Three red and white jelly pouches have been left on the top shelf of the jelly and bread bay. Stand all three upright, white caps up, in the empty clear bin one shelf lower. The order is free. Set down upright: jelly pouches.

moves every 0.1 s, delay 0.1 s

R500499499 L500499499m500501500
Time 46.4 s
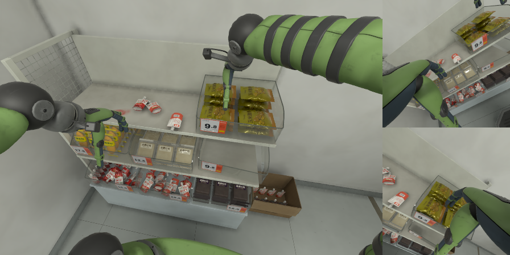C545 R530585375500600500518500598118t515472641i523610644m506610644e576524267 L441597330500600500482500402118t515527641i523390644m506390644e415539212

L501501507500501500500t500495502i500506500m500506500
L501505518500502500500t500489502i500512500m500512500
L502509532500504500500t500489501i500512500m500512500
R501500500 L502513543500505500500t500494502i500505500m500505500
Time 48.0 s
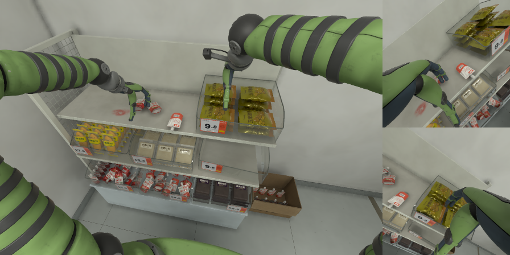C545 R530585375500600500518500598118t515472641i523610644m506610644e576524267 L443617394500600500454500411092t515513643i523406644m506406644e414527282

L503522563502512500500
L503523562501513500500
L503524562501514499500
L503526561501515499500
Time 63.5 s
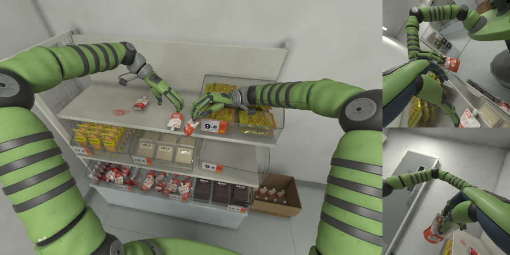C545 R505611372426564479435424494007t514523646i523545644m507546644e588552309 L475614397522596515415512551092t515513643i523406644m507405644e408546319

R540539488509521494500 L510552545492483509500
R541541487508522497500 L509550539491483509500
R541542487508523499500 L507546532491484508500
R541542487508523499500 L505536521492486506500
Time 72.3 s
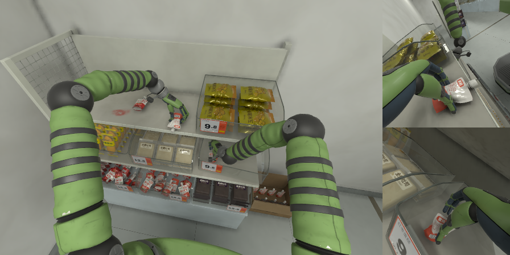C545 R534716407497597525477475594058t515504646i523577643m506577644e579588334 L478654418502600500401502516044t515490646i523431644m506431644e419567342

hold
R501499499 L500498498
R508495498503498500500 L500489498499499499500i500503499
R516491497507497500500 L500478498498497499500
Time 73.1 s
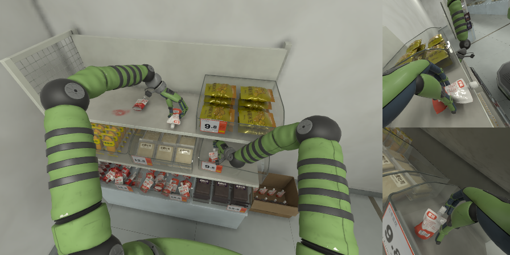C545 R541711406496593537470464588059t515504646i523578644m506577644e588587331 L478644417506600495400506506042t515490647i523433644m506433644e418564340

R516473478518487501500 L495470500490480493500
R507471471518485501500 L494472499490480492500
R498471463516484502500e534497482 L494474498490480492500
R491471459514485502500e527495483 L494475498489480492500
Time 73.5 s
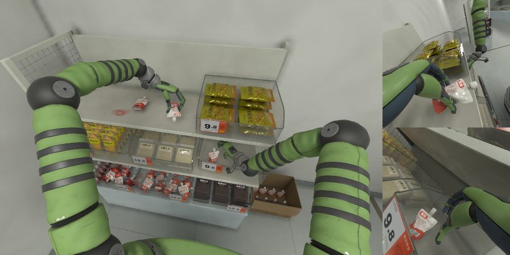C545 R546702400489583554458447574059t515504646i523578644m506577644e602586326 L476634417517598486403514482042t515490647i523433644m506433644e415561336

R485472458512485502500 L493476498489480493500
R481472459510486503500 L492477498489480493500
R478469462509486503500 L492478497490480493500
R475465464507486504500 L492480497490480492500
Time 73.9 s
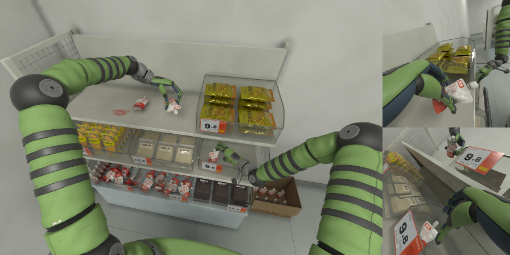C545 R540691387477575562448437558059t515504646i523578644m506577644e610583320 L475626416529593479411518458042t515490647i523433644m506433644e412557332

R474460469506486504500 L492481497490480492500
R473456475505486505500 L492482497490480492500
R472450482503485505500 L492482497490480493500
R472446489502485505500 L491483497490479493500
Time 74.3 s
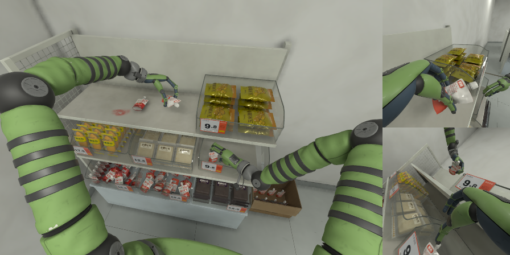C545 R531678377464569562443430544059t515504646i523578644m506577644e612576316 L473620415543587477425519436042t515490647i523433644m506433644e409553326

R472442495501486505500 L492485496489480493500
R473440500501486506500 L492486496489480493500
R473438505500487506500 L493487496490480493500
R474437508499487506500 L492489496490480493500
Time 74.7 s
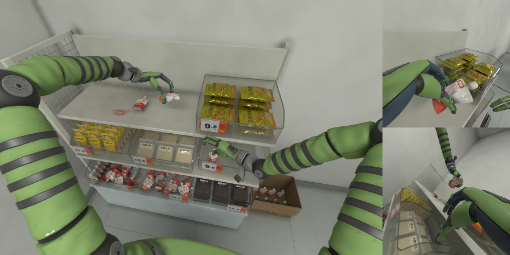C545 R521659376450566556441426534059t515504646i523578644m506577644e610564309 L471614415555580478444515419042t515490647i523434644m506433644e407548320

R474437511499487505500 L493490495490480493500
R475438514499487505500 L493491495490480492500
R476440518499488505500 L494492495490481493500
R477441521499488506500 L494493496491482494500
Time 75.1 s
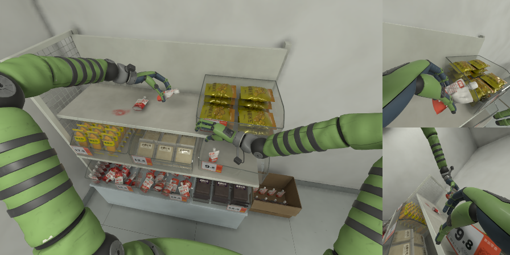C545 R511638380438563547441423526059t515504646i523578644m506577644e608555302 L469611414566573483466509406042t515490647i523434644m506433644e406543313

R478443524499488506500 L496495496492485495500
R479446525499488506500 L497497497494489496500
R481450528498489505500
R481452530498489505500 L499498499499497499500
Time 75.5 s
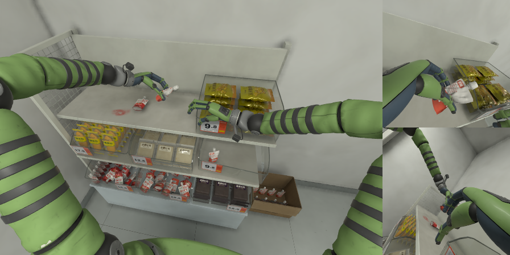C545 R503619387428560536443420519059t515504646i523578644m506577644e605552301 L468609414573567488482502402042t515490647i523434644m506433644e406540308

R481452534498489506500
R481452536499489507500
R482454537499489507500 L501499498
R483458536499490507500
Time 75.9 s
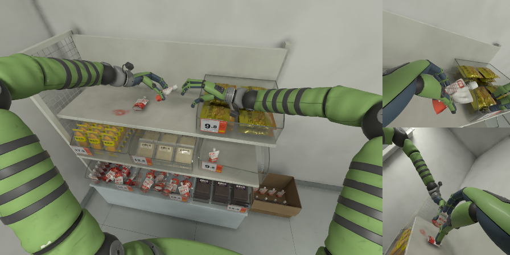C545 R496603398421555525446417513059t515504646i523578644m506577644e598555308 L468609414574567489484502401042t515490647i523434644m506433644e407540307

R486466530499491506500
R490474523499494504500
R494484513499496503500
hold
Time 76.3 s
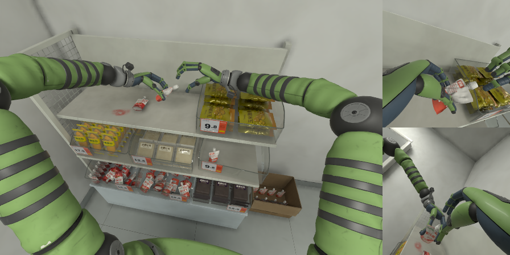C545 R491592408416551516450414509059t515504646i523578644m506577644e590561316 L468609413573567489484502401042t515490647i523434644m506433644e407540307

R500496501
hold
hold
hold
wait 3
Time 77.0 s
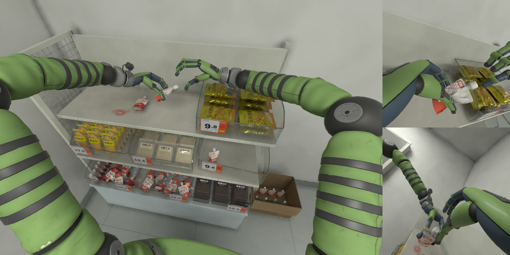C545 R491590409415550515451413509059t515504646i523578644m506577644e589562318 L468609413573567489484502401042t515490647i523434644m506433644e407540307

hold
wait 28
R495506499502501502500t500505501i500496501m500495500
R488514500503501504500
R481523501503502505500i500495500m500495500
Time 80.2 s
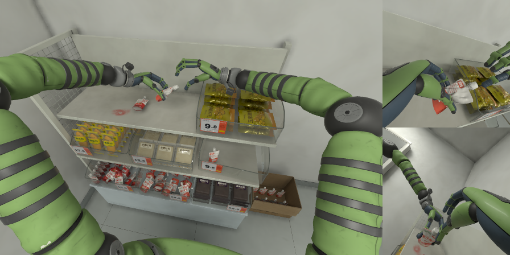C545 R490591409415550515451413509056t515505646i523577644m506576644e589562318 L468609413573567489484502401041t515490647i523434644m506433644e407540307

R477527503503502506500t500503500i500494500m500495500
R475527503503502505500t500503500i500494500m500495500
R475525503502501504500t500503500i500494500m500495500
R478520503t500504500i500494500m500495500
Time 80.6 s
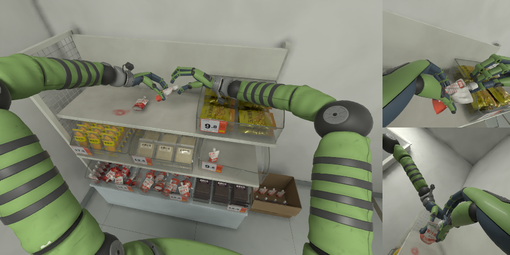C545 R483599410412544519457410507044t515510646i523569644m506569644e587569323 L468609414573567489484502401041t515490647i523434644m506433644e407540307

R482515502t500504500i500494500m500495500
R489508501t500504500i500494500m500495500
Rt500505500i500494500m500495500
Rt500505500i500494500m500495500
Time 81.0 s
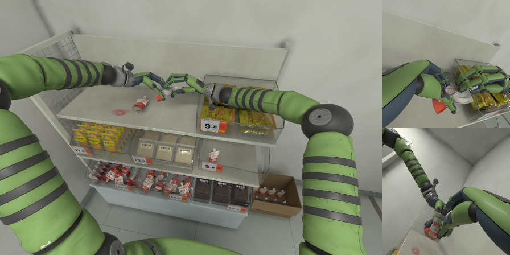C545 R476605412411542519458409506032t515515646i523561644m506562644e584574327 L468609413573567489484502401041t515490647i523434644m506433644e407540307

Rt500505500i500494500m500494500
Rt500505500i500494500m500494500
Rt500505500i500494500m500494500
Rt500505500i500493499m500494500
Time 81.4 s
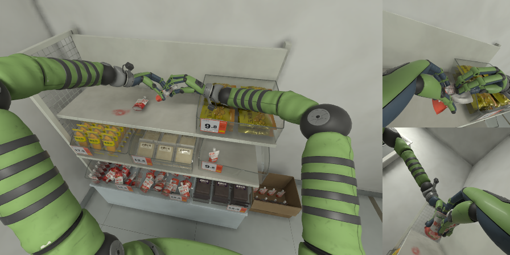C545 R476605412411542519458409506019t515521647i523554645m506555644e584574327 L468609413573567489484502401041t515490647i523434644m506433644e407540307

Rt500505500i500493499m500494499
Rt500505500i500493499m500494499
Rt499500500i499493499m500494499
Ri499497499m500494499
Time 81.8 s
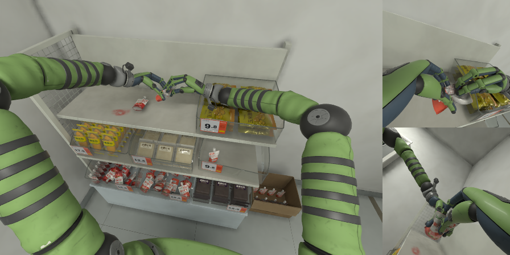C545 R476605412411542519458409506011t515523647i524548645m506550644e584574327 L468609413573567489484502401041t515490647i523434644m506433644e407540307

Rm500493499
Rt501500500m500493499
Rt501504500i499495498m499498498
Rt500506500i499494498
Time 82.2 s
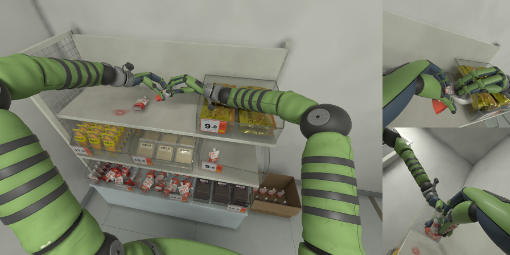C545 R476605412411542519459409506010t515521647i524547645m507545645e584574327 L468609413573567489484502401041t515490647i523434644m506433644e407540307

hold
hold
hold
hold
hold
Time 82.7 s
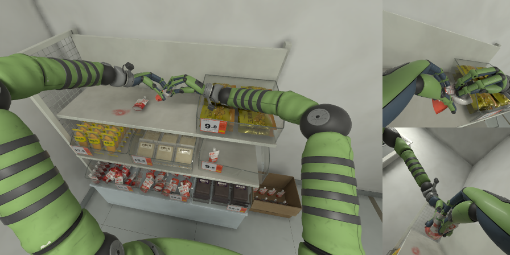C545 R476605412411542519458409506009t515522647i524545644m506546644e584574327 L468609413573567489484502401041t515490647i523434644m506433644e407540307

hold
Lt500501500i500496500m500496500
Rm500497499 Lt500513499i500483501m500483501
Lt500521497i500475500m500476500
R501499498 Lt500518497i500479500m500480500
Lm500489499
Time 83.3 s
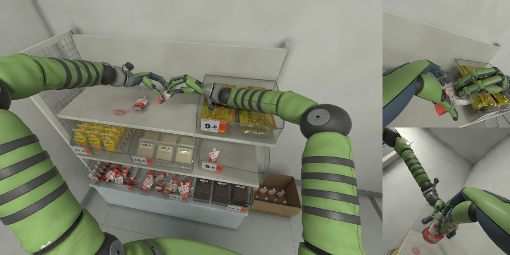C545 R476605412411542519458409506007t514523646i523544644m506545644e584574327 L468609413573567489484502401079t515506645i523412644m506412644e407540307

hold
hold
L500499499
L493494500
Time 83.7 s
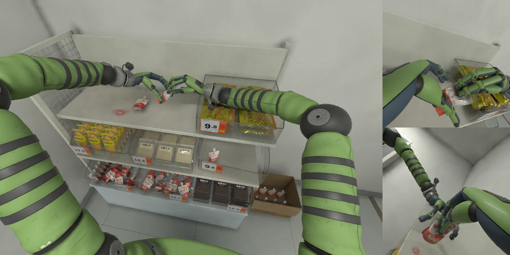C545 R476605412411542519458409506007t514523646i523544644m506545644e584574327 L468609413573567489484502401092t514512643i523406644m506406644e407540307

R501499498 L484488501500498501500
R504502491500501497500 L480486502500492504500
R508507482500503493500 L482487501501486507500
R514514468500506488500 L485489501501482510500
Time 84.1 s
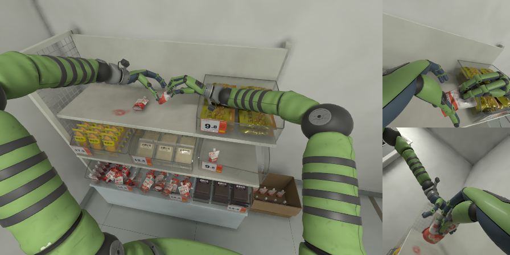C545 R476606410412543520457410507007t514523646i523544644m506545644e584573326 L463606414572569492488501401092t514512643i523406644m506406644e407539305

R520520457499508485500 L486492502500480511500
R525526449499510485500 L485495504500478512500
R528530446499511486500 L484498507499478512500
R530532448500511488500 L484501509499479512500
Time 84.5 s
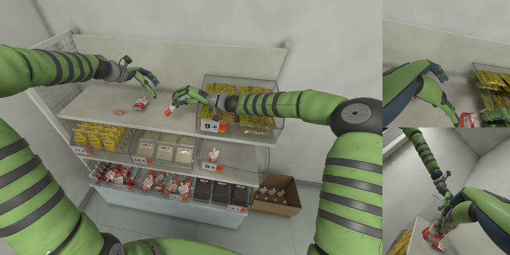C545 R483614398422556528444418512007t514523646i523544644m506545644e591562317 L457605417563577508512501401092t514512643i523406644m506406644e411533298

R531532451501510491500 L485503510498480511500
R533531456501509493500 L484505512498480510500
R535531460502509495500 L484507514497480510500e525495508
R538532463502510496500 L482511516496479510500e528497514
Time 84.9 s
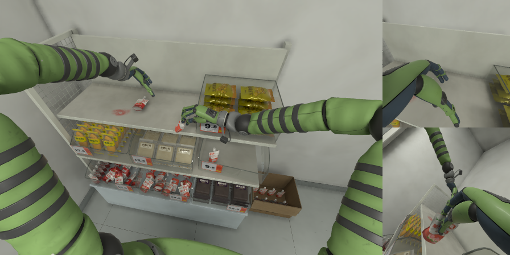C545 R494625383432564537438424518007t514523646i523544644m506545644e600553306 L451607421550585519534501406092t514512643i523406644m506406644e417530296

R541534465503510496500 L481514519496479511500
R546535469503511496500 L479517522495478511500
R550536473503511496500 L478519523494478511500
R554536478503512496500 L477521525493477510500
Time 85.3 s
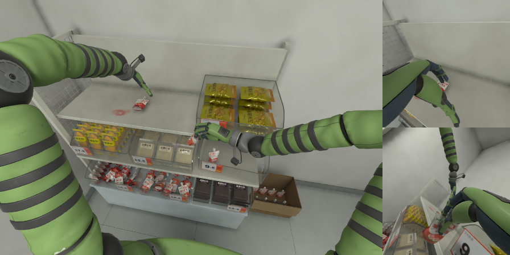C545 R511639372442565549438426524007t514523646i523544644m506545644e607551298 L443614430532591524558501419092t514512643i523406644m506406644e431530304

R556536482503512496500 L477524525493477510500
R557536485503512496500 L478526526493477509500
R558536488503511495500 L478528526492478509500
R558536490503511495500 L479529526491478508500
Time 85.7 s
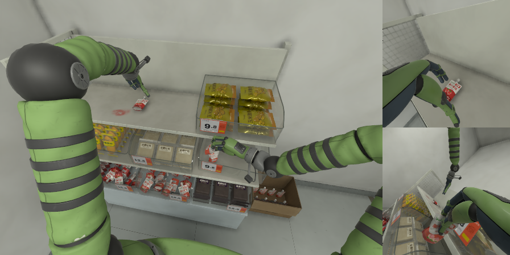C545 R527648369451565558438427530007t514523646i523544644m506545644e611551296 L435620440519596523574501433092t514512643i523406644m506406644e440532316

R558535492503511495500 L480531526490478507500
R556534492502511495500 L481531524490478507500
R554532493502511495500 L483531521490478506500
R547528493502510496500 L486529518490479505500
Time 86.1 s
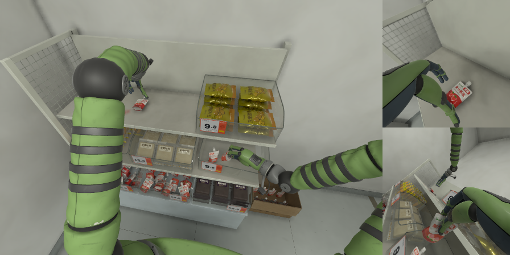C545 R547660367463566565439430536007t514523646i523544644m506545644e619556294 L427630448506599514589502454092t514512643i523406644m506406644e450545332

R537522494502508497500 L489526514490480504500
R525515495501505498500 L493522510491482503500
L496516505493486502500
L498511502495490501500
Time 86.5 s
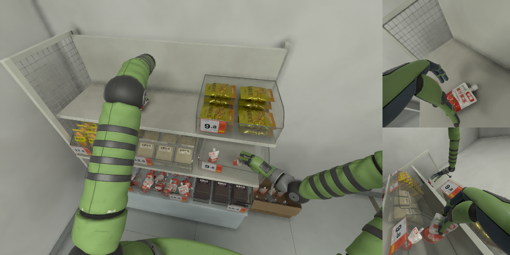C545 R560667365471566569440431540007t514523646i523544644m506545644e624562293 L423639452499600504597502475092t514512643i523406644m506406644e454562347

hold
hold
R500499499
hold
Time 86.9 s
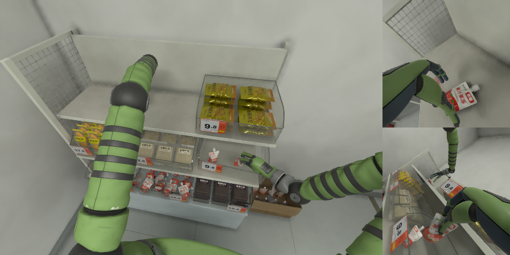C545 R560668365471566569440431540007t514523646i523544644m506545644e625562293 L423641453498600500598502482092t514512643i523406644m506406644e455570351

hold
hold
hold
R498499500 L498499499
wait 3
